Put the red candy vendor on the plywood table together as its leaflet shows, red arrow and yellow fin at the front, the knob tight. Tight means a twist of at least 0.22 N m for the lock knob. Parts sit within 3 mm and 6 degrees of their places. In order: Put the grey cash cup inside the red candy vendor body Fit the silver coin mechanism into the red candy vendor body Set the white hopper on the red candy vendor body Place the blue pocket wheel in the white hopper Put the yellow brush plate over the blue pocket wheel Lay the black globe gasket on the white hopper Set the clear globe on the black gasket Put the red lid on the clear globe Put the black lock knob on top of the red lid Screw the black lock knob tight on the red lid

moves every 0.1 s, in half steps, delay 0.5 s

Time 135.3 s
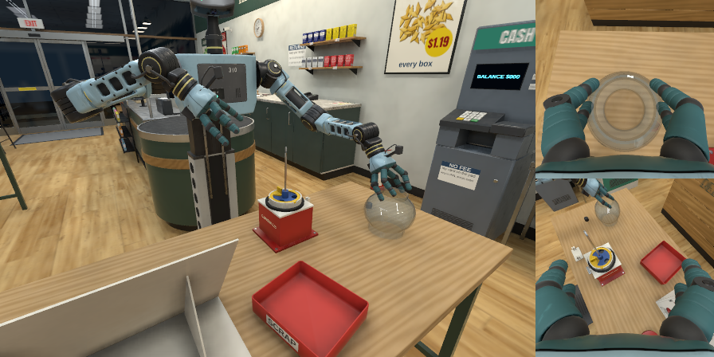C523 R481532409573568503504500400112t519421623i519579623m481579623r481421623e371516432 L606590439535574443415500447066t519541631i519459631m481446631r481555631e552547539

Lm500521500r500477500
Lm500525499r500474499
Lm500528498r500472498
Lm500530498r500469498
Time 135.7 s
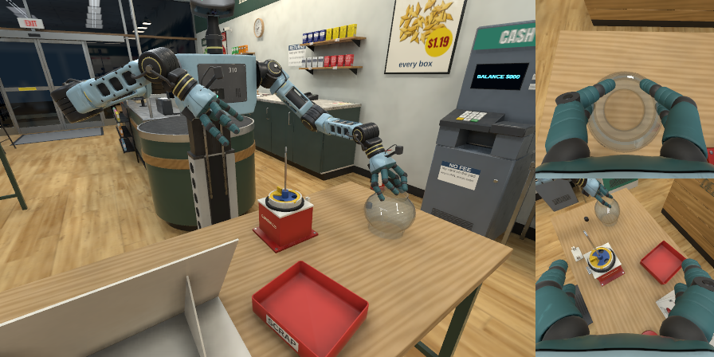C523 R481532409573568503504500400112t519421623i519579623m481579623r481421623e371516432 L606590439535574443415499447030t519527630i519481629m481448631r481553631e552547539

Lm500533497r500467497
Lm500536497r500464497
Lm500538496r500461496
Lm500541495r500459495
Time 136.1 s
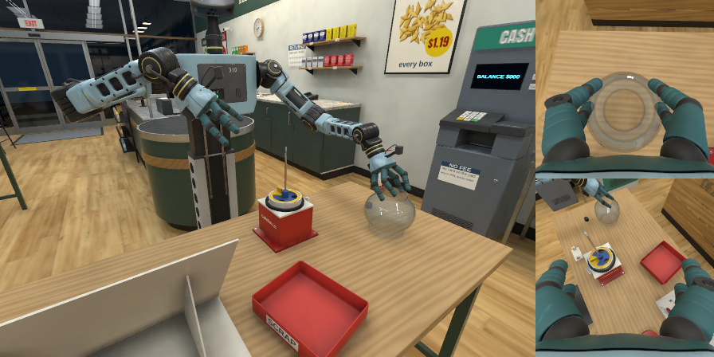C523 R481532409573568503504500400112t519421623i519579623m481579623r481421623e371516432 L606590439535574443415499447059t519538631i519463631m481447630r481553630e552547539

Lm500543494r500456494
R490498498 L498486502m500546493r500454493
R476498488 L495464503m500548492r500451491
R454498475 L487436501500504500500m500550491r500450491
R433498462 L471410502500512500500m500552490r500448490e514486509
R419500453 L455392500500520500500m500554490r500446490e518482512
R412498447 L443384499500526500500m500555489r500446489e520480511
R421498453 L440382501500528500500e521474505
R441498464 L438384500502530500500e521472497
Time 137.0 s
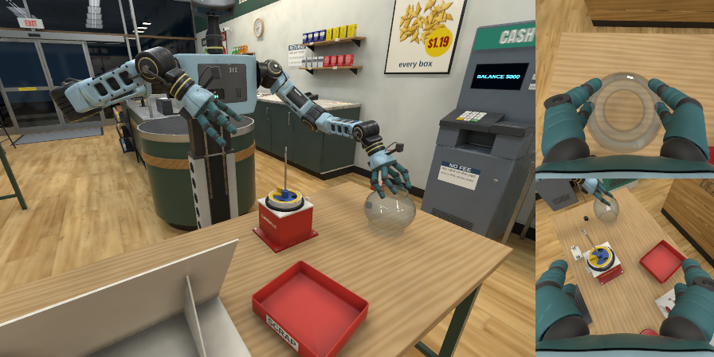C523 R479532407573568503504500400112t519421623i519579623m481579623r481421623e370516432 L605587439535574443415499447060t519538631i519462631m481447630r481552630e553546540

R462498477 L439382498502530500500e519468490
R478500489 L438384500502530500500e519468482
L438382500500530500500
R496500501 L438382500500530500500
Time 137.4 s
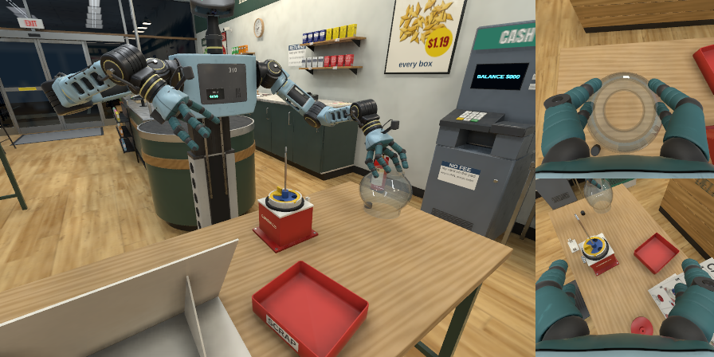C523 R462532397573568503504500400112t519421623i519579623m481579623r481421623e360512438 L596566438527574439409500459060t519538631i519462631m481448630r481552630e557543543

L436382500500530502500
L436382500500530502500
L431386498500530500500e505456450
L422392499500532500500e500458445
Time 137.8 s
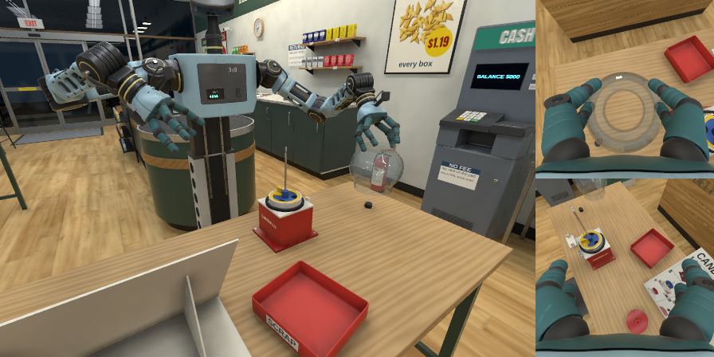C523 R458532394573568503504500400112t519421623i519579623m481579623r481421623e359510439 L586547438517574436403501475060t519538631i519462631m481448630r481552630e560538542

L410404498500534500500
L398422497500534500500
L385442498500534500500
L377462498502532502500
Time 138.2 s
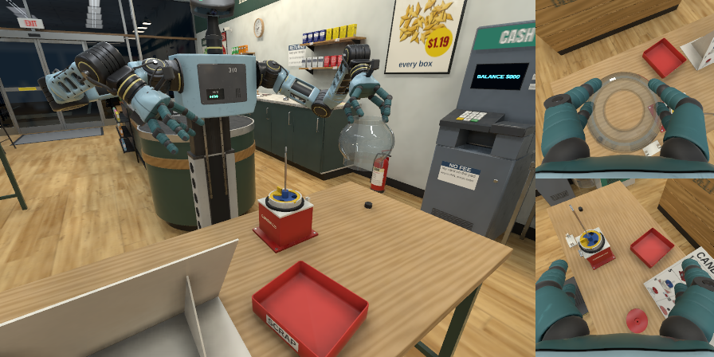C523 R457532394573568503504500400112t519421623i519579623m481579623r481421623e359510439 L573524437504574433400500495060t519538631i519462631m481448630r481552630e563529535

L371478497502532502500e476498453
L369490497500530502500e471504454
L369496497500530500500e468508454
L369498497500530502500
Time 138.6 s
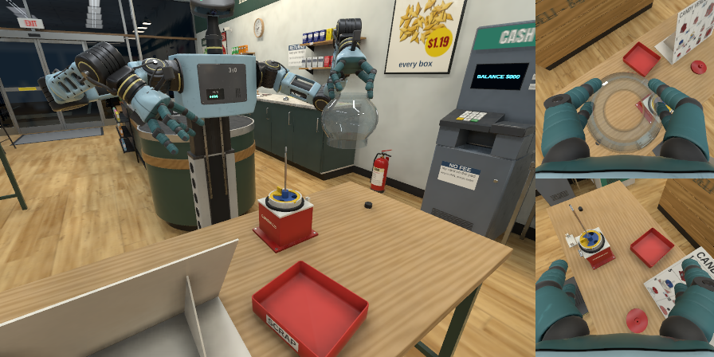C523 R457532394573568503504500400112t519421623i519579623m481579623r481421623e359510439 L558511436492574434401501513060t519538631i519462631m481448630r481552630e563524528

L384514498500528502500
L416544499500520502500
L451576501500512502500
L479596503
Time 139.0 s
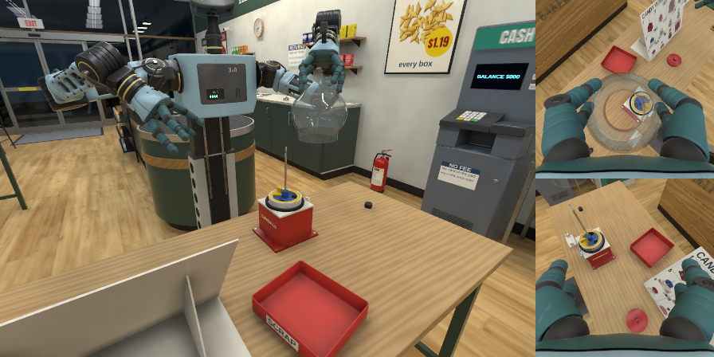C523 R457532394573568503504500400112t519421623i519579623m481579623r481421623e359510439 L534507435480575437405500531060t519538631i519462631m481448630r481552630e559523520

L495604505e492562543
L503606507e491560547
L501606506e489554547
L499606504e491548547
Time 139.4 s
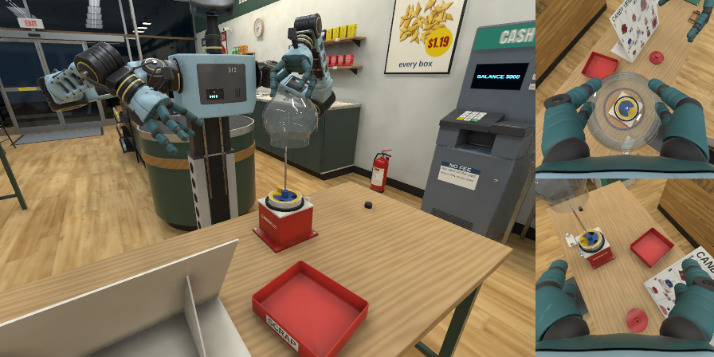C523 R457532393573568503504500400112t519421623i519579623m481579623r481421623e359510439 L515512434470575440411500545060t519538631i519462631m481448630r481552630e554526514

L499598504e490540543
L501580504e492530535
L503554505e493518523
L501528504
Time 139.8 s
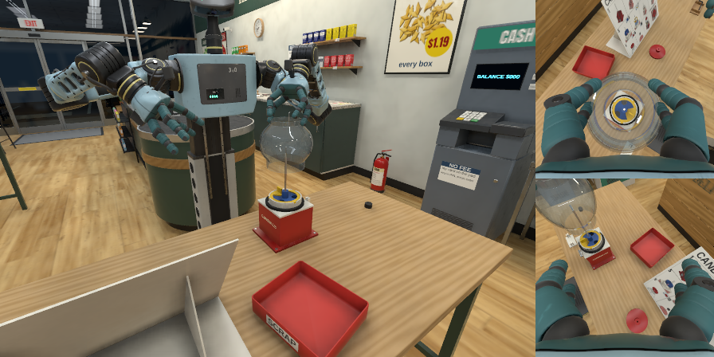C523 R457532394573568503504500400112t519421623i519579623m481579623r481421623e359510439 L513531434469574441411500546060t519538631i519462631m481448630r481552630e552537522

L501512504
hold
hold
hold
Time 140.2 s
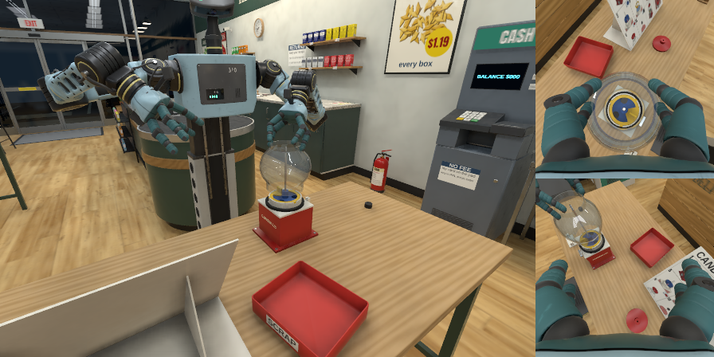C523 R457532394573568503504500400112t519421623i519579623m481579623r481421623e359510439 L513549434469574441411499546060t519538631i519462631m481448630r481552630e551546531

hold
hold
hold
hold
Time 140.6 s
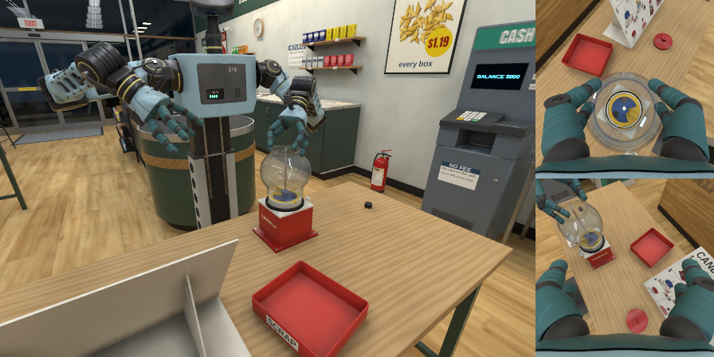C523 R457532394573568503504500400112t519421623i519579623m481579623r481421623e359510439 L513551434469574441411499546060t519538631i519462631m481448630r481552630e550546532

hold
hold
R501498504
hold
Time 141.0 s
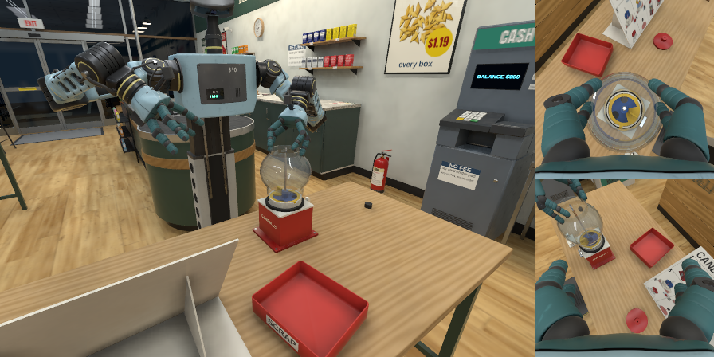C523 R457532394573568503504500400112t519421623i519579623m481579623r481421623e359510439 L514551434469574441411499546060t519538631i519462631m481448630r481552630e550546532

hold
hold
hold
hold
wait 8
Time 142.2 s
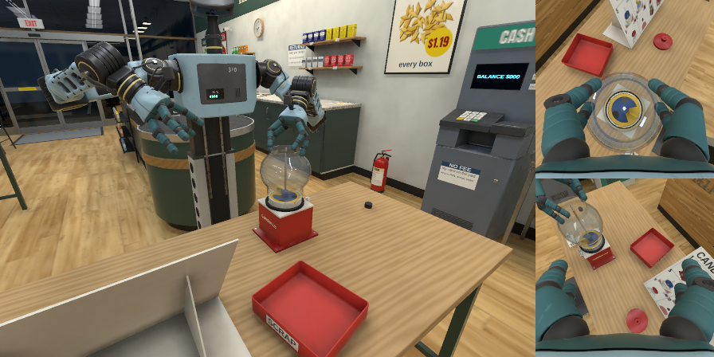C523 R457532394573568503504500400112t519421623i519579623m481579623r481421623e359510439 L513551434469574441411499546060t519538631i519462631m481448630r481552630e550546532

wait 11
L501500504
L501504504
L501508504500502500500
L501508504
L501508504
L501510504
L501510504
L501510504
L499508504
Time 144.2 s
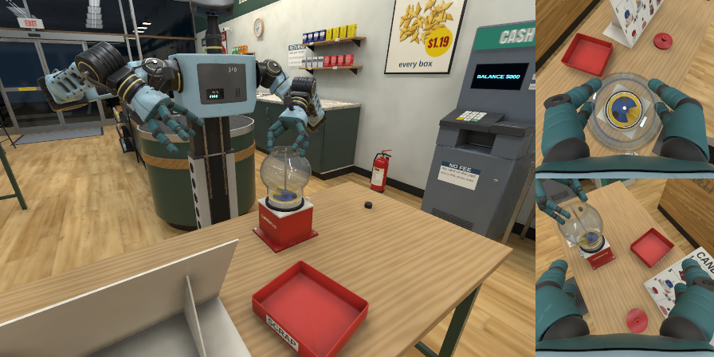C523 R457532394573568503504500400112t519421623i519579623m481579623r481421623e359510439 L514552435468574441412500547060t519538631i519462631m481448630r481552630e550546532

L499510504
L499510504
L502510502
L502510502
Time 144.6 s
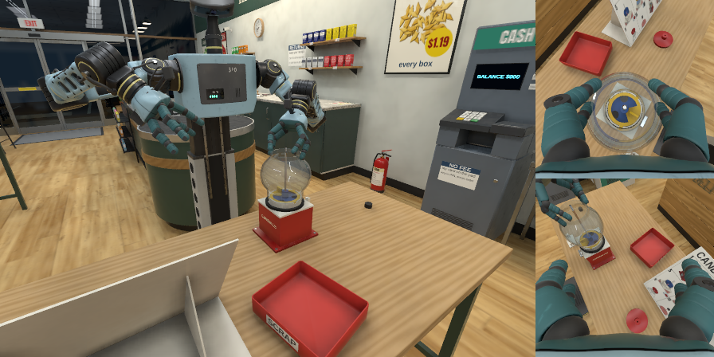C523 R457532394573568503504500400112t519421623i519579623m481579623r481421623e359510439 L514554435468574441412499547060t519538631i519462631m481448630r481552630e550547533

L502510502
L499508504
hold
L501502504
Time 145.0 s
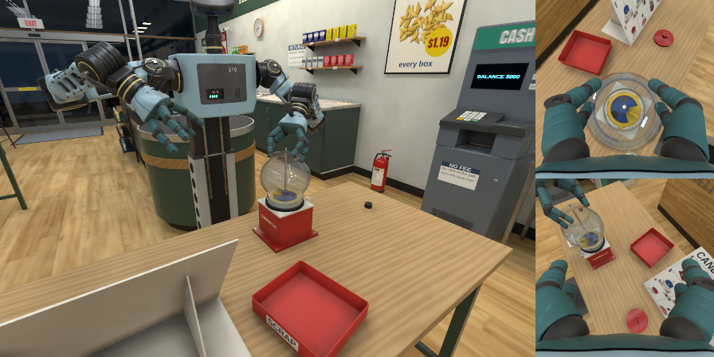C523 R457532394573568503504500400112t519421623i519579623m481579623r481421623e359510439 L514556435468574441412499547060t519538631i519462631m481448630r481552630e550548534

L502498502
hold
hold
hold
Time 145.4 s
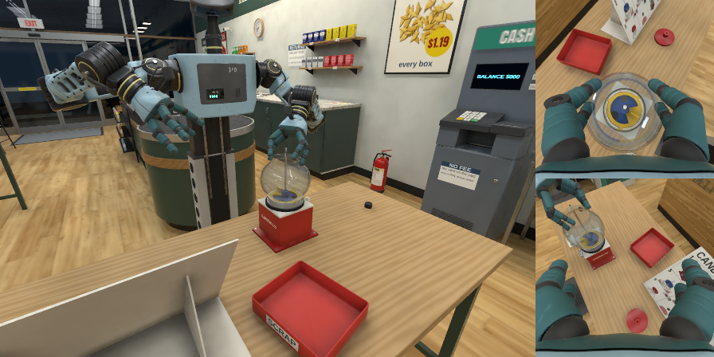C523 R457532394573568503504500400112t519421623i519579623m481579623r481421623e359510439 L514558435468574441412499547060t519538631i519462631m481448630r481552630e550548535

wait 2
L501500504t500506500i500494500m500550492r500450492
Lt500518500i500482500m500540499r500460499
Lt500523501i500476501m500531506r500469506
Lt500517500i500480500m500528507r500472507
Lt500510499m500526506r500475506
Lm500524504r500477504
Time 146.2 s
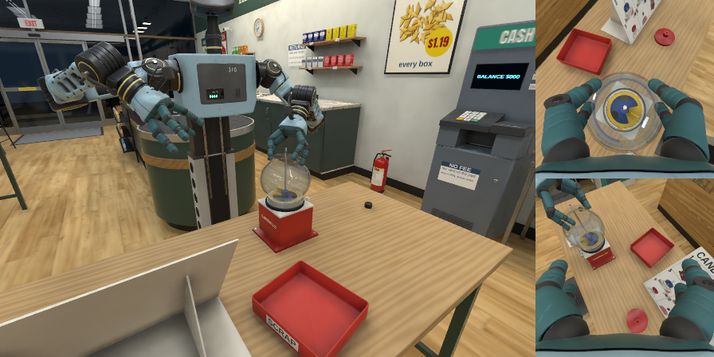C523 R457532394573568503504500400112t519421623i519579623m481579623r481421623e359510439 L514558434468574441412499547060t519538631i519462631m481448630r481552630e550548535

Lm500522503r500479503
Li500499500m500519503r500481503
Lm500517502r500483502
Lm500515502r500485502
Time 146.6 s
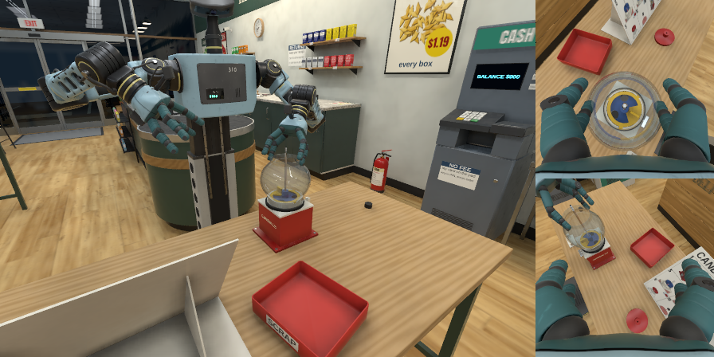C523 R457532394573568503504500400112t519421623i519579623m481579623r481421623e359510439 L514558435468574441412500547103t519560632i519441632m481447634r481553634e550548535

Lm500513501r500487501
Lm500511501r500489501
L496506499500500500500m500509501r500491501
Lm500507500r500493500
L498504500m500505500r500495500
Lm500504500r500497500
Lm500502500r500499500
